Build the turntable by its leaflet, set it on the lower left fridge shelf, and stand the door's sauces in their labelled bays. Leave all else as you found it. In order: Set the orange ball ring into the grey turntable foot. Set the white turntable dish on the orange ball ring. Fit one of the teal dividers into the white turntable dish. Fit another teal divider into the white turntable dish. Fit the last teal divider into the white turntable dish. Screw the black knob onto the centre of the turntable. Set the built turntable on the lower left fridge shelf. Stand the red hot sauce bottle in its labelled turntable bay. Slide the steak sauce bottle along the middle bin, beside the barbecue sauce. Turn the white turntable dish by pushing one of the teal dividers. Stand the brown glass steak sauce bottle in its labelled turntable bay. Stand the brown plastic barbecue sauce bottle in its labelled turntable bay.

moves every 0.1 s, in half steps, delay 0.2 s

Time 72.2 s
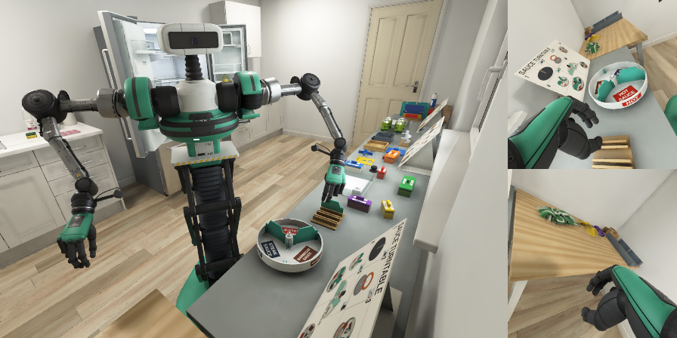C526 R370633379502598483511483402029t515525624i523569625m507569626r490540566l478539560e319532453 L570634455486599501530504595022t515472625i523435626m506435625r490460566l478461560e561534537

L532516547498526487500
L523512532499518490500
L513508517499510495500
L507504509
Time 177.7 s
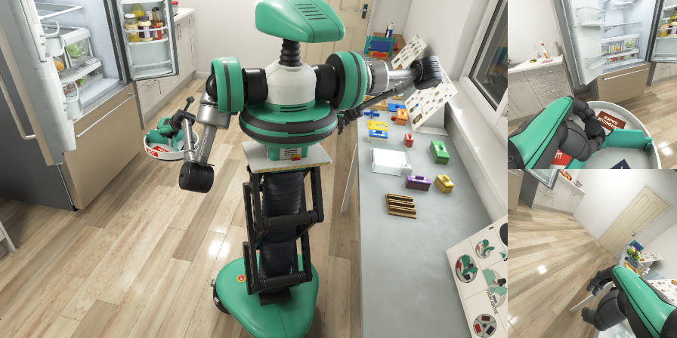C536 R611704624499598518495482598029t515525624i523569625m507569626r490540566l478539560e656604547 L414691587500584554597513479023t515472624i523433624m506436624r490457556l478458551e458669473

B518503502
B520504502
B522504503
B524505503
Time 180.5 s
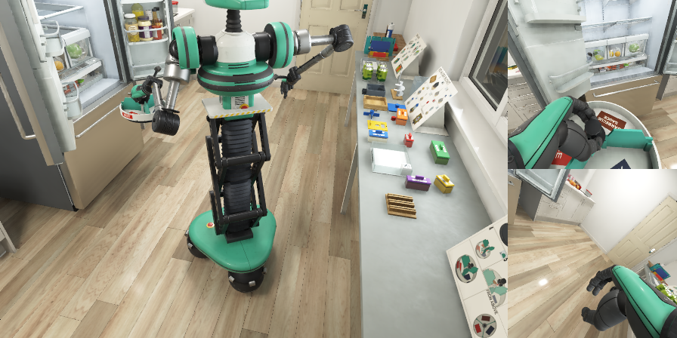C536 R550704733498598517486483597029t515525624i523569625m507569626r490540566l478539560e603604661 L357691677495584554598513488023t515472624i523433624m506436624r490457556l478458551e412669567

B553510507
B553510507
B553510507
B552510506
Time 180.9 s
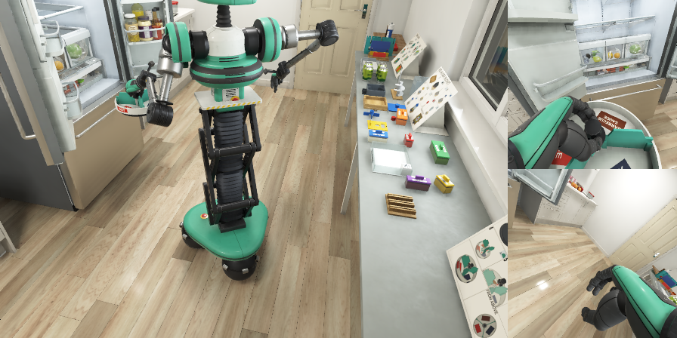C536 R534704758497598517483483597029t515525624i523569625m507569626r490540566l478539560e587604689 L343692696494584554599513491023t515472624i523433624m506436624r490457556l478458551e399669591

B552510506
B551510507
B550510507
B549510506
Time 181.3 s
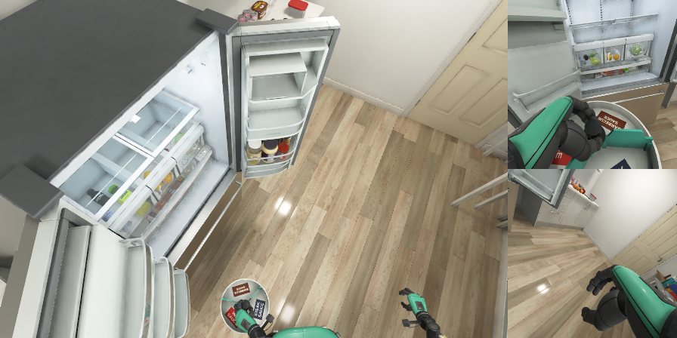C561 R704870275502598517510483598029t515525624i523569625m507569626r490540566l478539560e738769192 L504857268509584553593513465023t515472624i523433624m506436624r490457556l478458551e530834148

B549509506
B548509506
B546509506
B545509506
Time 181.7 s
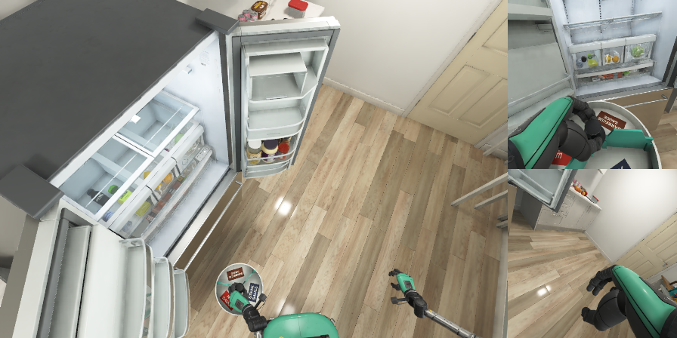C561 R696869298502598517508483598029t515525624i523569625m507569626r490540566l478539560e731769215 L496857286508584553593513466023t515472624i523433624m506436624r490457556l478458551e525834168

B544508506
B542508505
B540508505
B539508505
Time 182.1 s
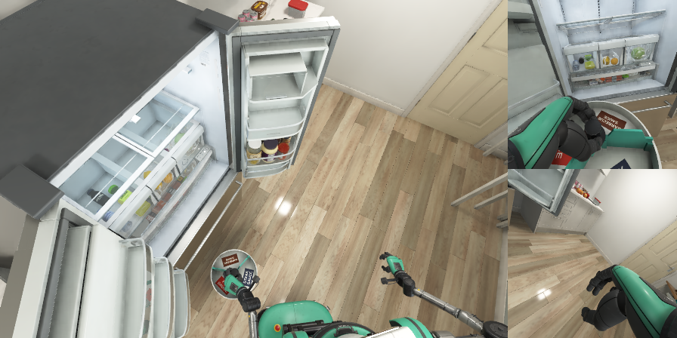C561 R689869319501598517506483598029t515525624i523569625m507569626r490540566l478539560e726769237 L489857304507584554594513468023t515472624i523433624m506436624r490457556l478458551e520834185

B538507505
B536507504
B534506504
B532506504
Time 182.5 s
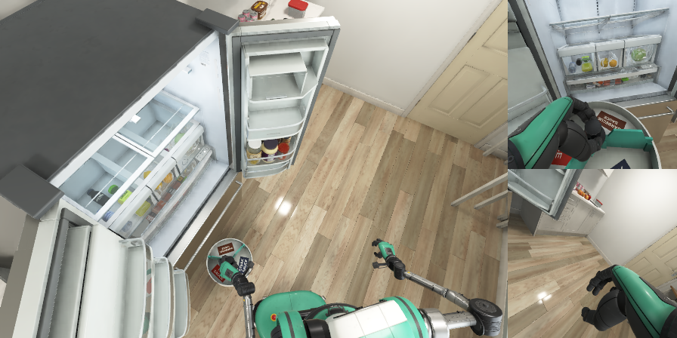C561 R682869336501598517505483598029t515525624i523569625m507569626r490540566l478539560e720769255 L483857318506584554594513469023t515472624i523433624m506436624r490457556l478458551e515834200

B530506504
B527506504
B525505504
B523504503
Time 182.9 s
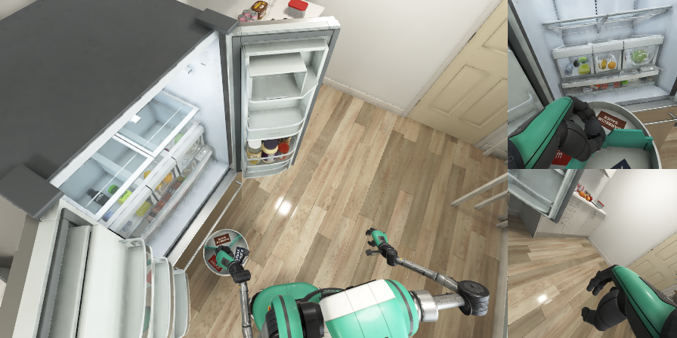C561 R676870353501599517504483598029t515525624i523569625m507569626r490540566l478539560e714769273 L477857332505584554595513471023t515472624i523433624m506436624r490457556l478458551e511834216

B522504502
B519503502
B517503502
B514503502
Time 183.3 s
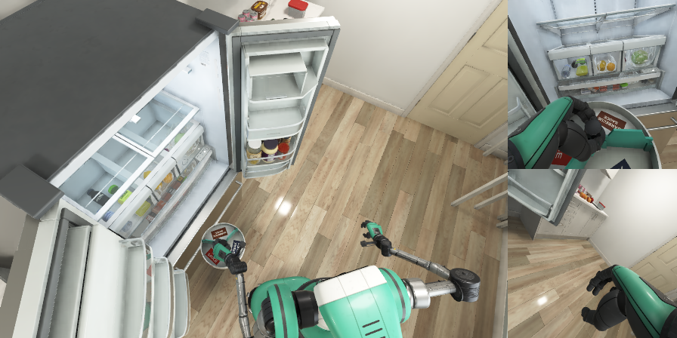C561 R672869362501598517503483598029t515525624i523569625m507569626r490540566l478539560e712769281 L473857339505584554595513471023t515472624i523433624m506436624r490457556l478458551e508834222

B512503502
B509502502
B507501501
B505500500
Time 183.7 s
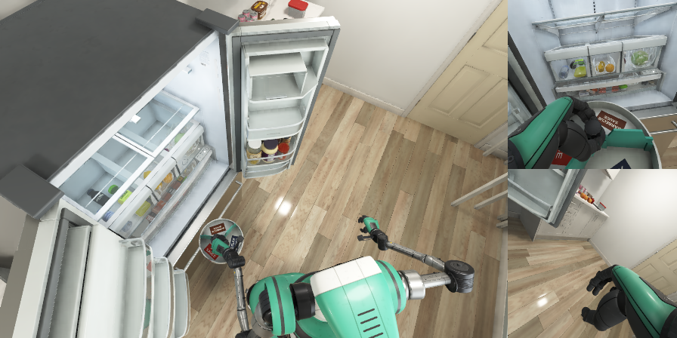C561 R670870368501599517502483598029t515525624i523569625m507569626r490540566l478539560e710769288 L471857345504584554595513472023t515472624i523433624m506436624r490457556l478458551e507834228

hold
hold
hold
hold
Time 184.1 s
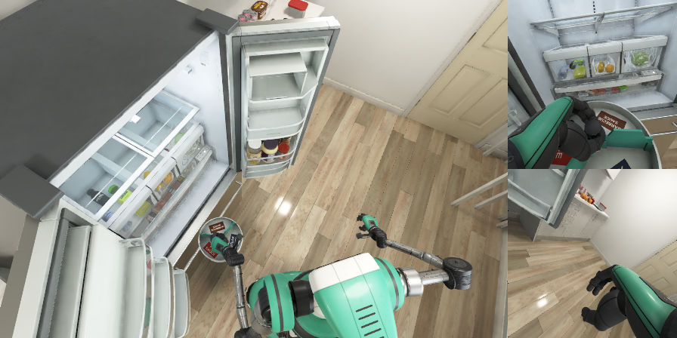C561 R669870371501599517502483598029t515525624i523569625m507569626r490540566l478539560e709769290 L470857347504584554595513472023t515472624i523433624m506436624r490457556l478458551e506834230

hold
hold
hold
hold
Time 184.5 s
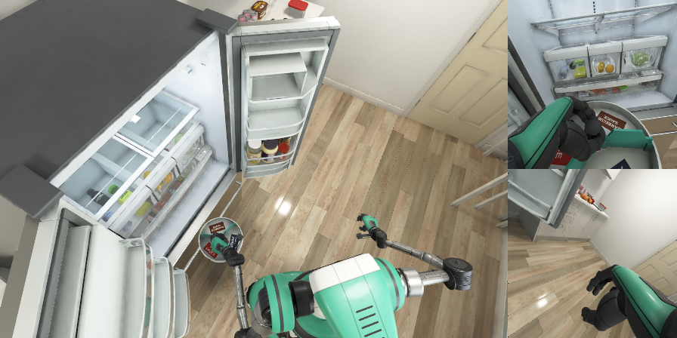C561 R669869370500598517502483598029t515525624i523569625m507569626r490540566l478539560e709769290 L470857346504584554595513472023t515472624i523433624m506436624r490457556l478458551e506834230

hold
hold
B502500500
B507501500
B513503500
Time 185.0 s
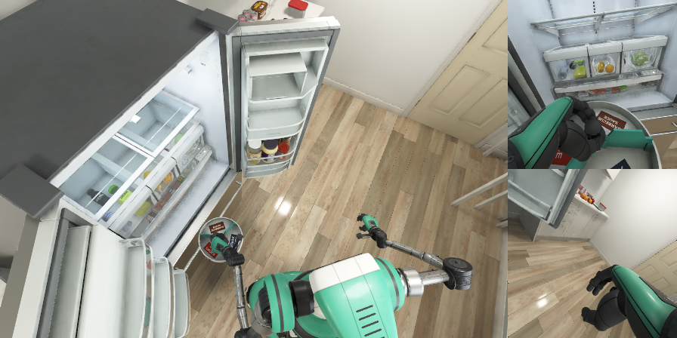C561 R669869370500598517502483598029t515525624i523569625m507569626r490540566l478539560e709769290 L470857347504584554595513472023t515472624i523433624m506436624r490457556l478458551e506834230

B520504500
B526505500
B531506501
B535507501
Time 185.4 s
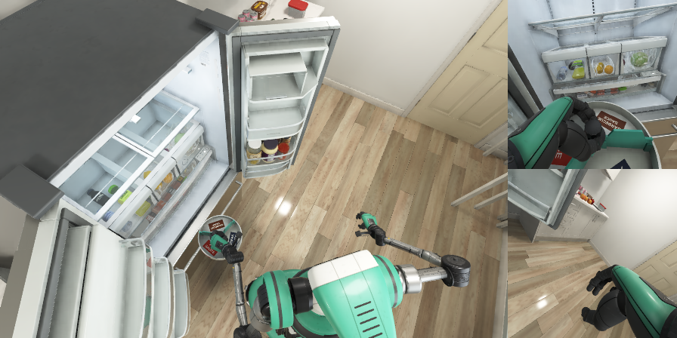C561 R667869375500598518502482598029t515525624i523569625m507569626r490540566l478539560e707769295 L468856351504584554595513472023t515472624i523433624m506436624r490457556l478458551e504834235

B539508500
B543508500
B546509501
B547509501
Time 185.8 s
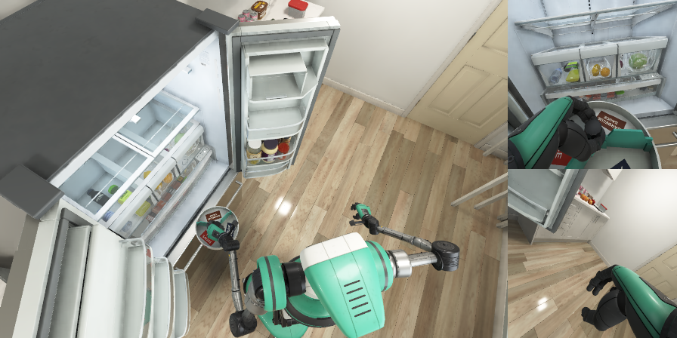C561 R662869389500598517502483598029t515525624i523569625m507569626r490540566l478539560e702769309 L463856365504584554595513472023t515472624i523433624m506436624r490457556l478458551e499834249

B548509500
B548509500
B548509501
B546509501
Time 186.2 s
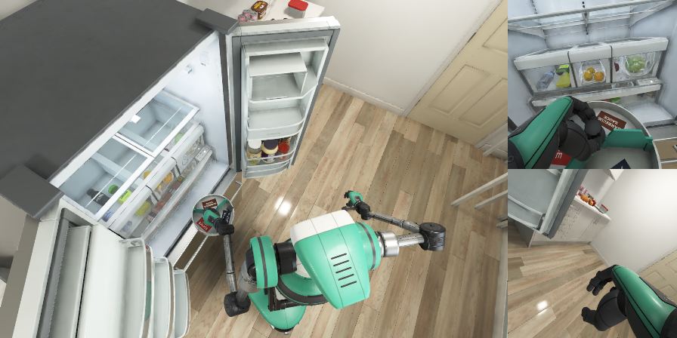C561 R655869409500598517502483598029t515525624i523569625m507569626r490540566l478539560e695769329 L456857385504584554595513472023t515472624i523433624m506436624r490457556l478458551e492834268

B543508500
B539508500
B536507501
B531506501
